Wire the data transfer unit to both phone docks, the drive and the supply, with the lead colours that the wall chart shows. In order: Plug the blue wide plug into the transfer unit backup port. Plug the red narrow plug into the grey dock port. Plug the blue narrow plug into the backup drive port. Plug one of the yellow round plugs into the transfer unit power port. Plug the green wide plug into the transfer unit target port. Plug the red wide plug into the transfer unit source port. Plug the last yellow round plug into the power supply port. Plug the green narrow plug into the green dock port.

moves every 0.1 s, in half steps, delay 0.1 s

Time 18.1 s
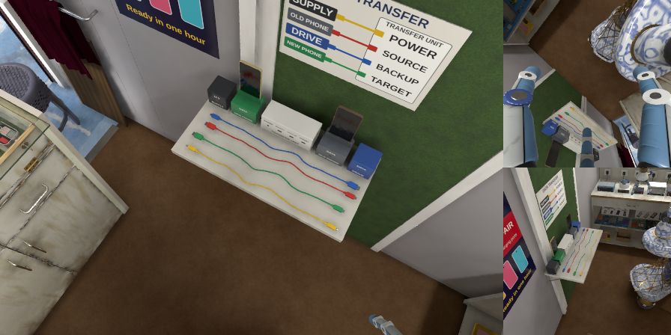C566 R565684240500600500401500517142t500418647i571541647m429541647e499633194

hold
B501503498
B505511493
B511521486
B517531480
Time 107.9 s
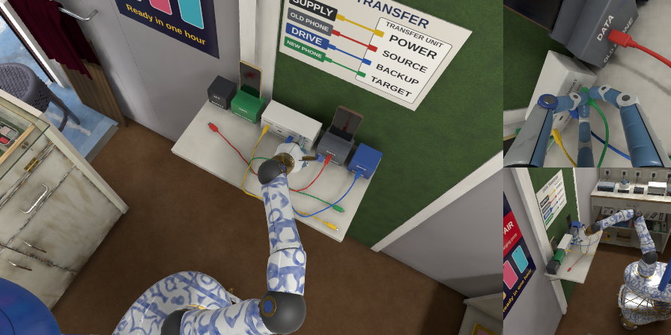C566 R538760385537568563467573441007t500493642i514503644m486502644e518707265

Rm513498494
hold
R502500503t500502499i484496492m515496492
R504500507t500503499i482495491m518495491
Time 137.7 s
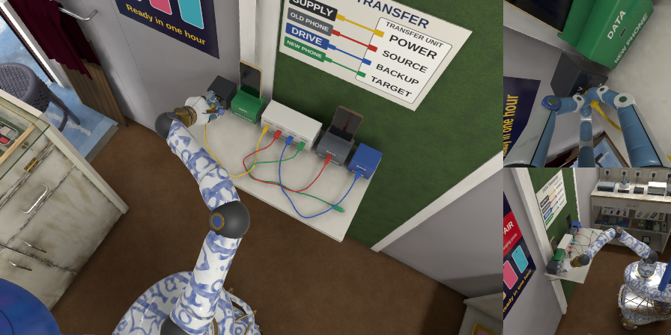C566 R470760426541559570468581451000t500499640i511502645m489504645e489715315

Rt500506497i477494487m521491488e506504501
hold
hold
hold
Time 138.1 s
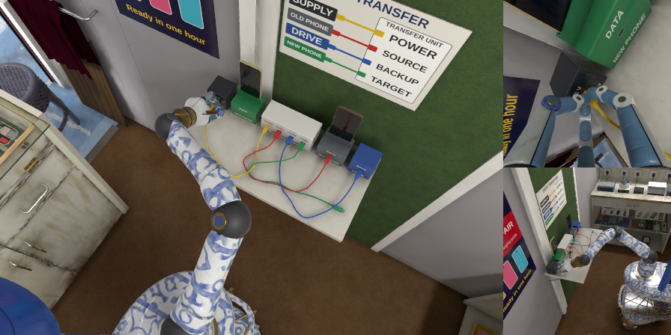C566 R470760426541558570468581451000t500498641i511501645m489503645e490716315

Rt500505497i483494490m516493490
R501500502t500502499i494498497m506498497
Rt500499500i500501500m500501500
Ri501501500m499501500
R500502500t500498500i501501500m499501500
R498500497t500497500i501501499m498501499
R497498492t500496500i502502499
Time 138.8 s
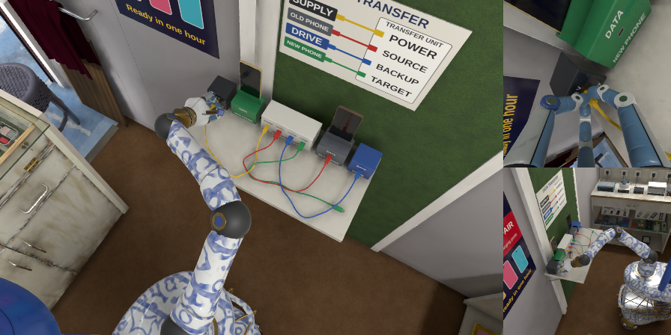C566 R470760426541559570468581451005t500496641i514502646m487504646e490716315

R495492489m498501500
R495484482498504501500t500497501i501502500
R499474469498510501500t500496502i501502501m500502501
R517464446499522503500t500494504i500503501m500503501
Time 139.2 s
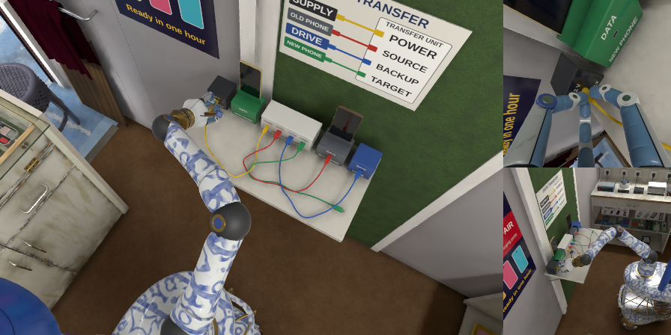C566 R469758423542559569467581451010t500492642i515504645m485505646e490714313

R540460423499532503500t500491504i502504501m498504501
R559464412497538502500i502504501
R574470412497540502500t500495501e513466451
R582478414498540504500t500497501
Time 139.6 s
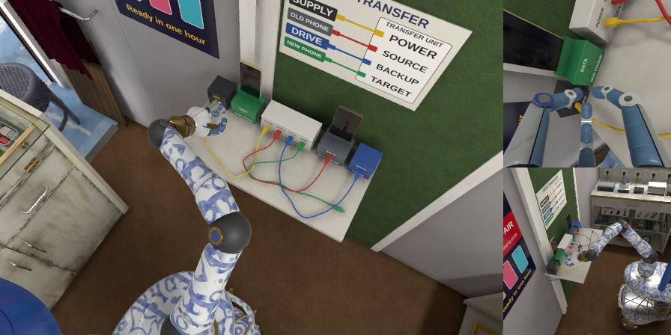C566 R478750406555560558455580460020t500483646i517508646m484509647e490706305

R589484414498542504500i500501500m500501500
R592488417495542503500
R593490419495542503500e514482457
R594492421497540502500e517486457
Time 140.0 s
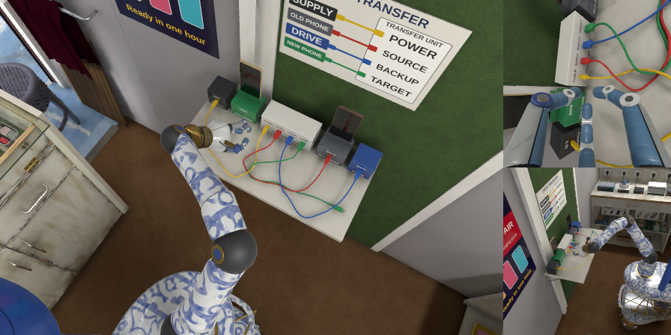C566 R497747388568562539443578474022t500481646i517509646m483510647e493699293

R597494421498540504500e516488458
R598498423498540504500e515490461
R598500423497542502500e514494467
R601504424497542502500e516498470
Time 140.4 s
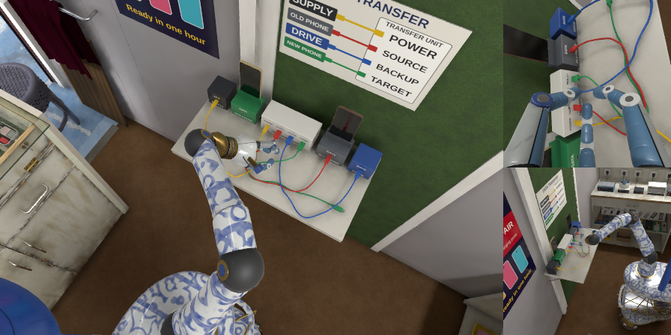C566 R518746371574564519436576490022t500481646i517509646m483510647e497696284

R600506426498540504500e518502473
R602508425498540504500e522504478
R600512426497540502500e525508483
R599516429497540502500e527514489
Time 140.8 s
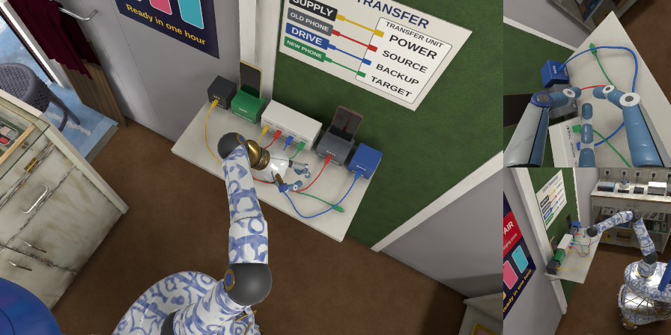C566 R536748357575566498434575506022t500481646i517509646m483510647e501696277

R596522431497540502500e530520494
R591528435498540501500e535524498
R584536442498538501500
R560536460498528501500
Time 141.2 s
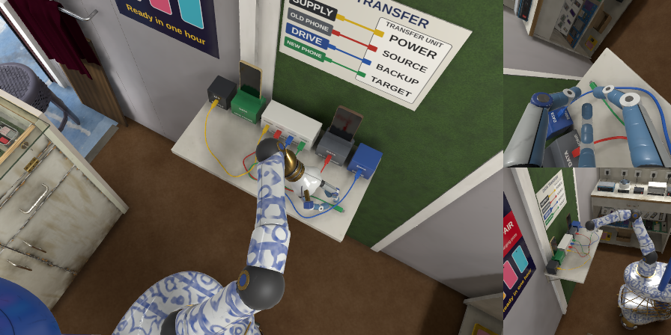C566 R557752342569568476436573524022t500481646i517509646m483510647e507700276

R533530481498516501500
R512516492500508500500
hold
R500500500
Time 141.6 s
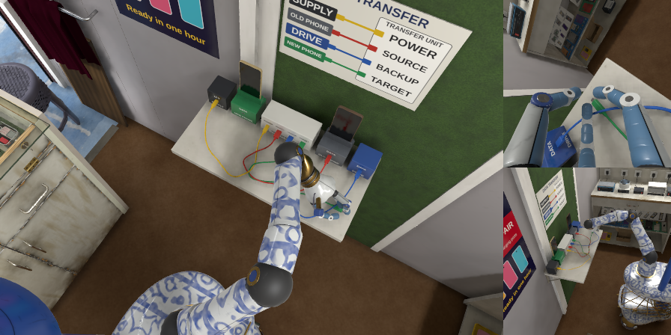C566 R565759335564568465440573533022t500481647i517509646m483510647e512704277

hold
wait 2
R507504507505500511500t500505500i496498500m505497500
R516510516512500521500
R518514517513500523500t500505500i496498500m505497500
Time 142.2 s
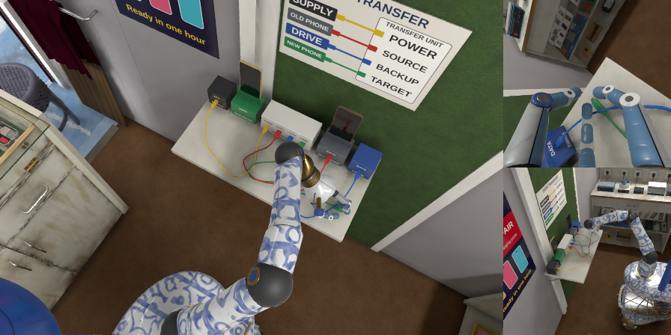C566 R566759336562571466438571533021t500482647i516509646m484509647e512705277

R514514514511500519500t500504500i496498500m504498500
R507516510508500512500t500503499i497498499m504498498
R499518506t500506497i492496496m508495495
R494516502t500501500i499500500m501499500
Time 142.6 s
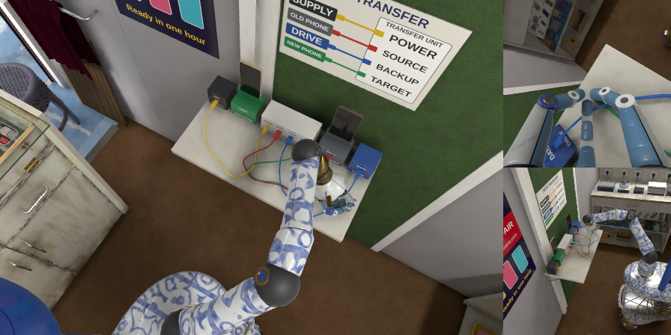C566 R568762339552580471429559538010t500488647i512507647m489506647e516709278

R496512501t500502500i497498499m503498499
R500506500t500504498i494497497m506497497
R500504500t500499501i502501502m498502502
Ri503502502
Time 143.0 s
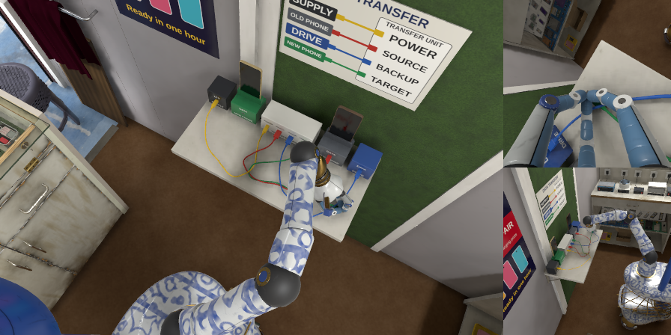C566 R567765340552581472429559539000t500491645i507504644m493503645e516709278

Rm496503502
R502502499i503503502m496504502
R502502496i503504503
R503502491500502500500m496504503
R505502482500504500500i504505503m496505503
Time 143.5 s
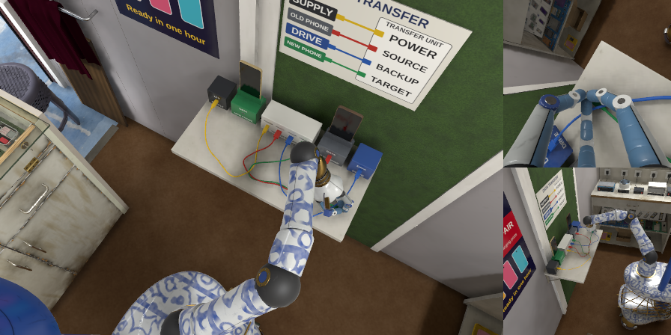C566 R567765339552581472429559539003t500489647i508503645m492504645e516709277

R509504474498506501500
R509502470498508501500i501500500m497506503
R509504470500508500500i499498499e507500481
R508502473500508500500
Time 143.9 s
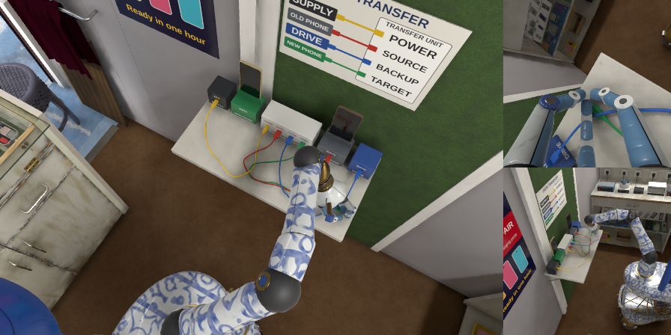C566 R569765334550581470431559542009t500489647i511507648m489506647e516708275

R507500478
R503500486500504500500m501500499
R501498490t500498500i501501500m500499499
R501494494t500492500i506504500m495501499
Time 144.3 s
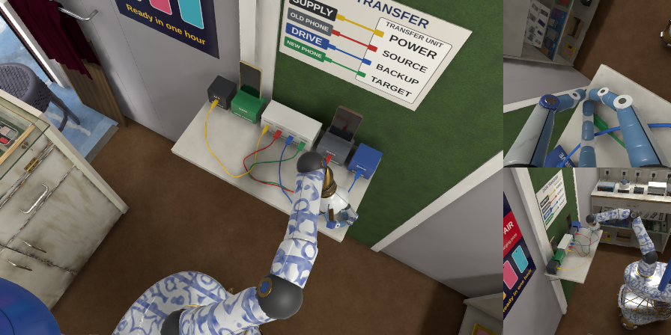C566 R570765330549581468432559544009t500489647i510506647m488509648e517707272

R498488501499500498500m494502499
R485486510492500488500i505503500
R472488519484500479500
R467492522482500473500m499500500
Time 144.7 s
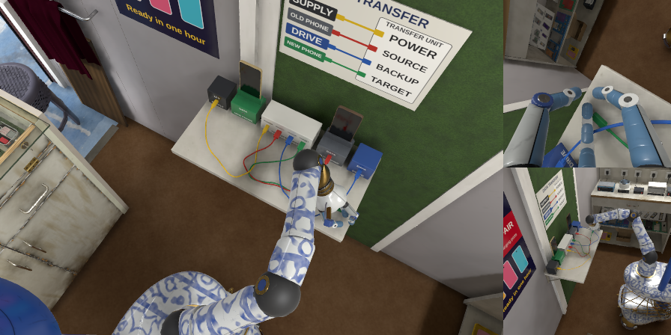C566 R568763331554577465436564542022t500481647i516509647m484510647e516706273

R470496520485500477500
R482498512491500487500
hold
hold
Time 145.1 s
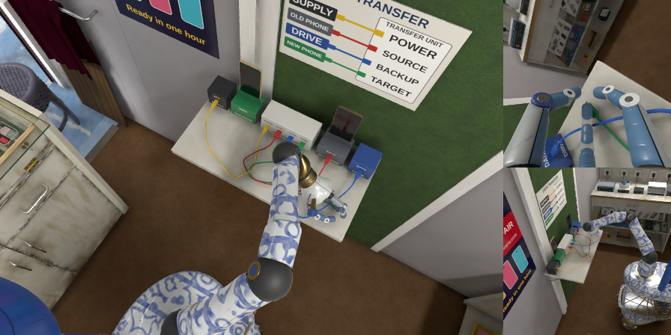C566 R563762334563566459445575536023t500481647i516510647m483510647e512706280

hold
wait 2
R500502500
hold
hold
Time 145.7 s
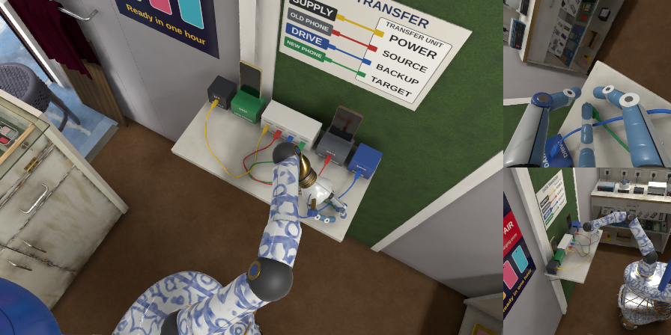C566 R564762334563566459445575536023t500481647i516510647m483510647e512706280

hold
R510498508502492503500t500499500i501500500
R522498514504484507500
R524500518503488505500
R520504520
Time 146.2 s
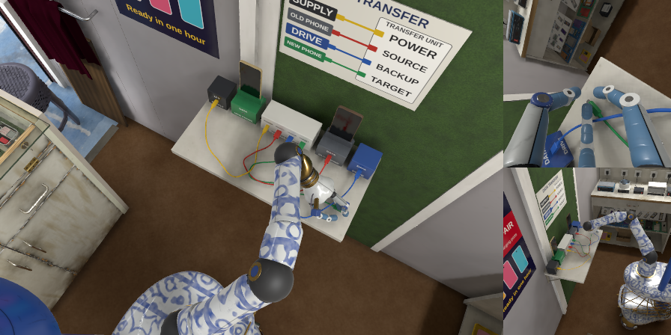C566 R566762336564568463441573534023t500480647i517510647m483510647e513706279

R513506516
R509508506
R501510502
R498512501
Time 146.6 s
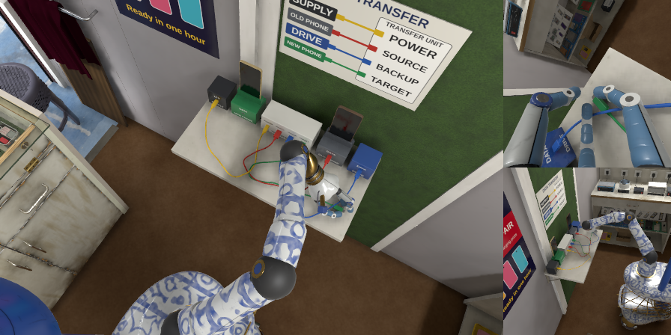C566 R569763339563569465440573533024t500480647i517510647m483510647e514708281

R492510506
R486506507m500501500
R484504508e502504503
R486504507
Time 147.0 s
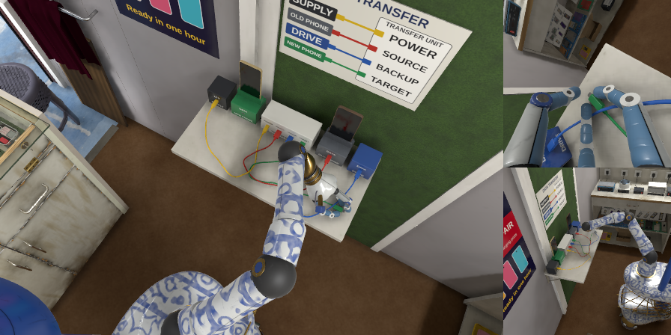C566 R567765340564569465440573533024t500480647i517510647m482509647e514709282

R490510507
R492514503m501502500
R496512501
R498508501i500504501
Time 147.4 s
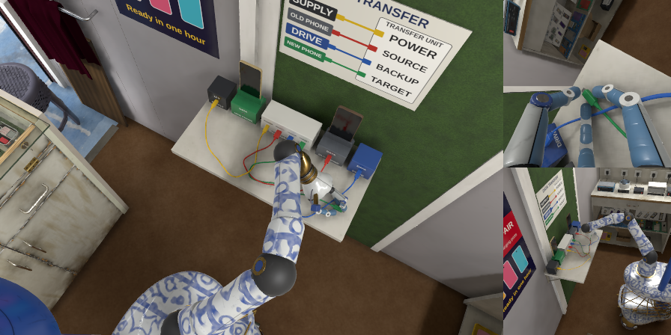C566 R565767341564568465440573533023t500480647i517508646m482508646e515709283

hold
Ri501506501m501506501
Rt500503500i497504501m504504501
Rt500505500i495502501m505502501
R498506501t500505500m505502501
R500508500t500505500i495501501m506501500
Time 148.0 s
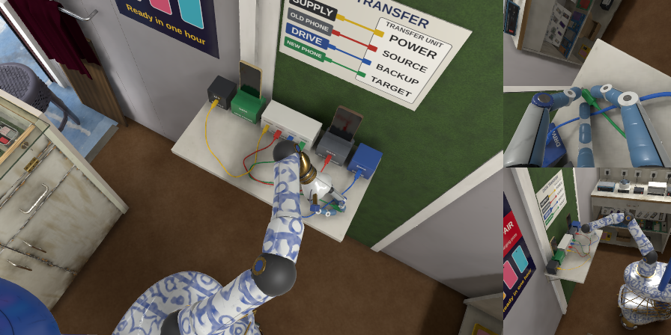C566 R565767341564568465440573533020t500482647i516505646m483505646e515710283

Rt500504498i495501498m506501498
Rt500507497i491499496m511499496
R500506500t500510495i486496493m516496493
Rm516496493
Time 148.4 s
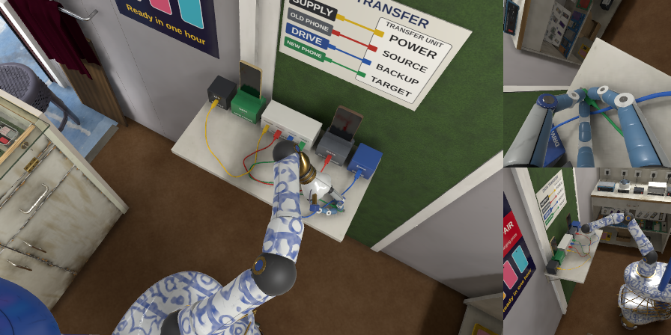C566 R565768341564568465440573533010t500488646i512503645m486503646e515710284

Rt500506497
R501504497i487497494
R501506497
Ri487497494
R502508499
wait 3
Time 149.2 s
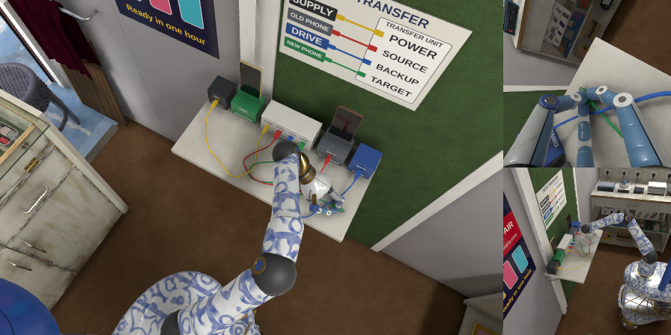C566 R564768341564568465440573533005t500493644i511501645m487501646e515710284

R502492499
R502480496
R505480482
R506488462500498500500i486497493
R495494431500496500500e489464433
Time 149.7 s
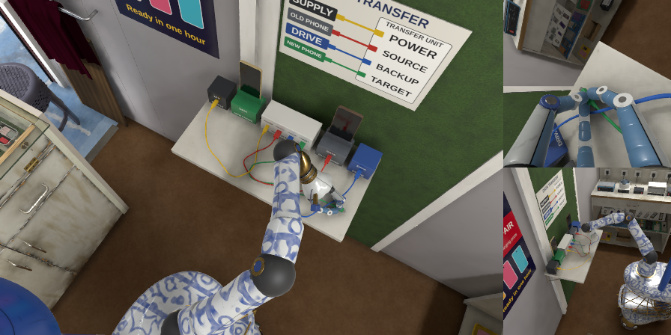C566 R565765340564569465440573533004t500494643i511502645m487502646e514708282

R473492410501494502500e472448411
R437488412499490503500i486496493e447436413
R402484436498486501500e422434429
R384476467498482501500e411440449
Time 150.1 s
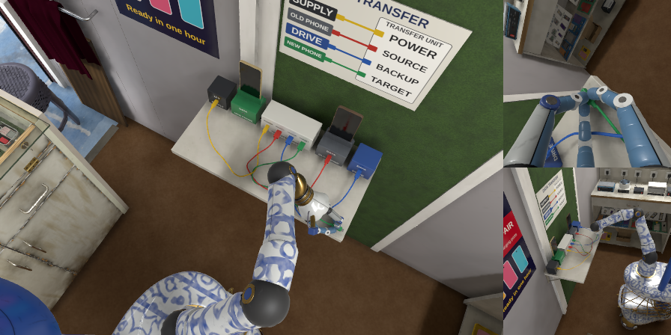C566 R562764326565569468439573531004t500494643i511502645m487502646e507698266

R382470489499478503500e412452462
R389466514499472503500e427466469
R396464531499466503500e455480475
R405464544498462504500e483494482
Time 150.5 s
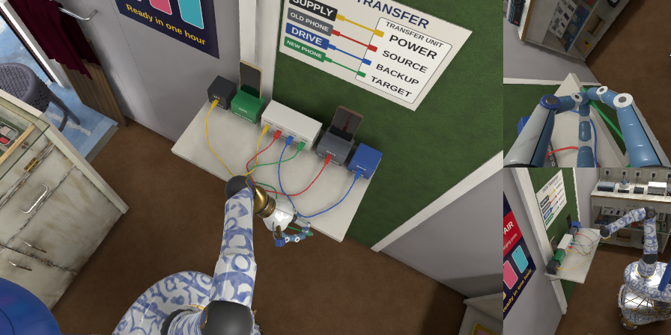C566 R535758321570568481434573519004t500494643i511502645m487502646e489687256

R409464551499460503500
R413466558498460501500
R417468563498460501500
R419472566501458502500
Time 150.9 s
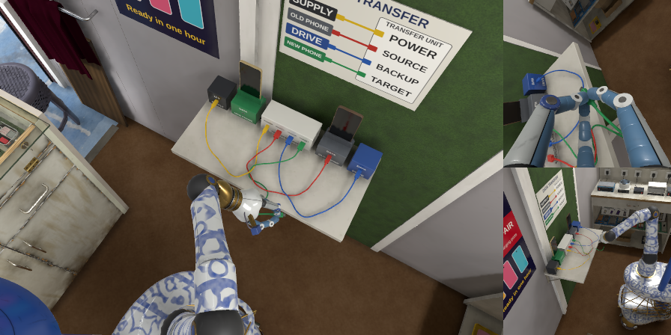C566 R516750331573569500431573499004t500494643i511502645m487502646e487686254

R425476564501456502500
R431482565501454502500
R434488570500454500500
R439494574500454500500
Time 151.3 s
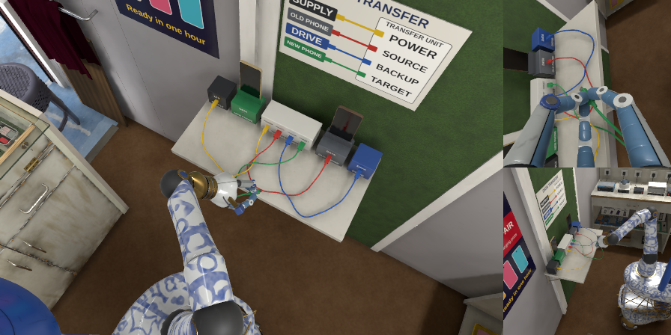C566 R500746345569569523435572478004t500494643i511502645m487502646e487686257

R443498581501454502500
R451504588501456502500e488498529
R455510595501456502500
R465518600501458502500
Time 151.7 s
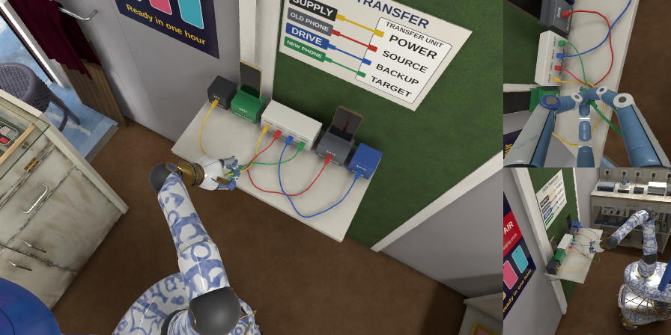C566 R488746363558569542445572458004t500494643i511502645m487502646e484686263

R478524604503460501500
R491530609503462501500e550536575
R505538612504466502500e563550583
R523544610502474503500e557558582
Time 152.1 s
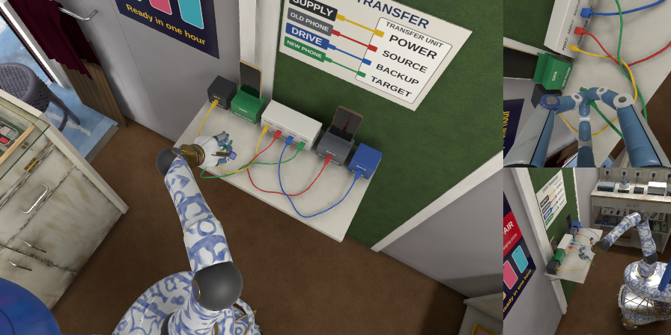C566 R482750385544570557459572444004t500494643i511502645m487502646e488690277

R531544602503480501500e545558575
R531534575
R524522547502494499500
R513510523
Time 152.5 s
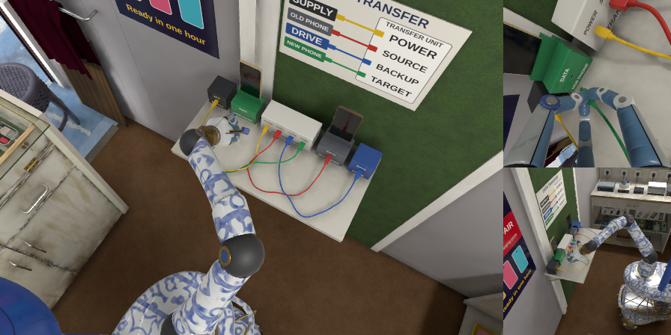C566 R487759405535570562467571438004t500494643i511502645m487502646e497701292

R506504508503498501500
R501500502
hold
hold
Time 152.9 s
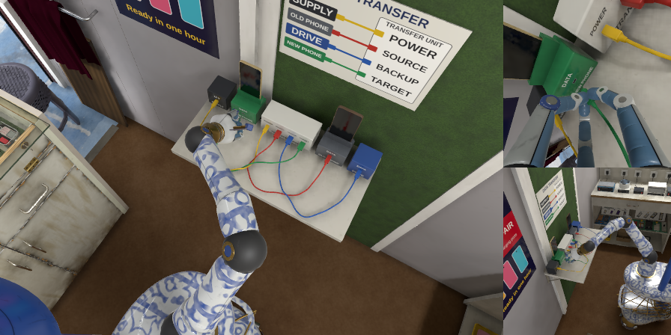C566 R488761408534570563468572438004t500494643i511502645m487502646e498703294

hold
R505498504508504494500
R507498510513506491500
R505498511510504493500
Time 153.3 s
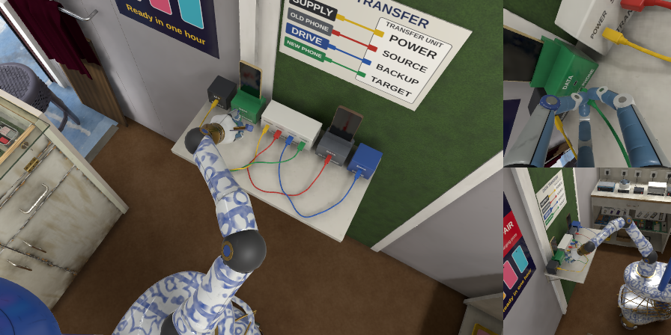C566 R489760409537566565468575442004t500494643i511502645m487502646e498703294

R507500510
R503500505502502499500
hold
R500498500
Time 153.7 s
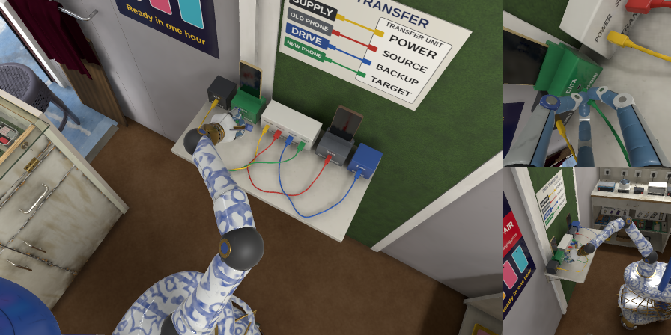C566 R490760411539563567469577445004t500494643i511502645m487502646e497703295

hold
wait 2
R502500503
R504500507
R504500509
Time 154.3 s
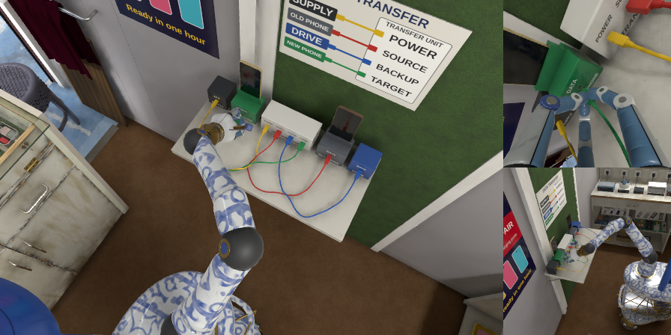C566 R490760411539563567469577445004t500494643i511502645m487502646e497703296

R504498507
R504500507t500503499
hold
Rm515496492
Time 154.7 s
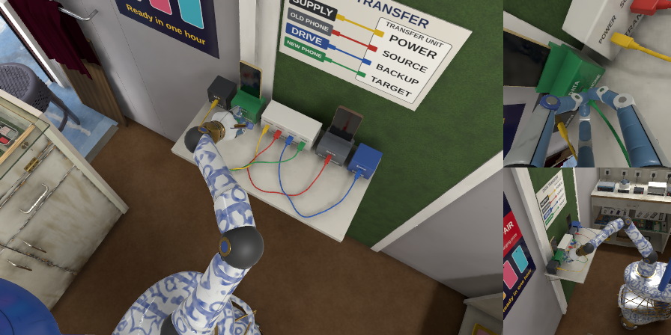C566 R491760412539563567469577445004t500495643i511503645m487502646e497703297

hold
Rt500504498i483494491m518494490
R504500507t500507496i480492488m521492487
R507502510m522492487
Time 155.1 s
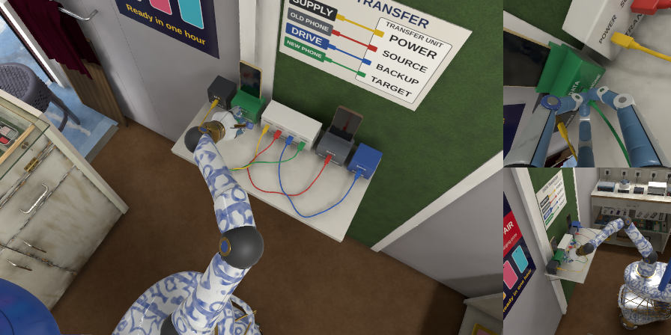C566 R491760412539563567469577445003t500496643i511503645m487502646e497703297

R508502512i480492487
R509502513
R509504513i480492488
R509504513t500505497
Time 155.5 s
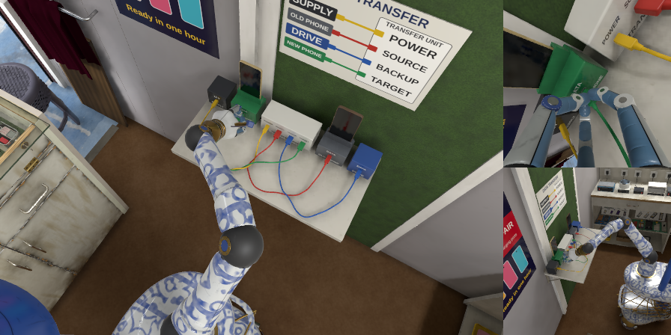C566 R491760413539563567469577445002t500497642i510503645m488503646e497704297

R511504512
hold
hold
R507504510t500504498
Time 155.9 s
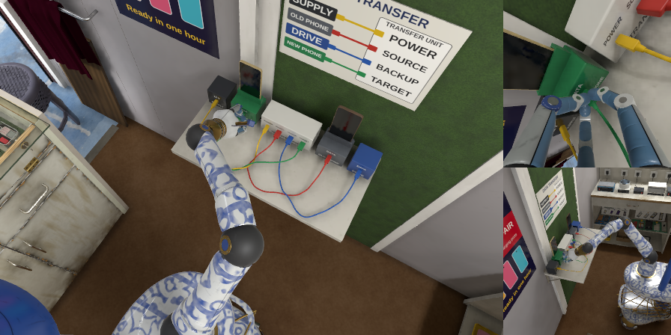C566 R491760414539564567469577444002t500497642i511504645m488503646e497704298

hold
R503504505
R502504499
R499502496
R499502496t500505497i479492487m522492486
hold
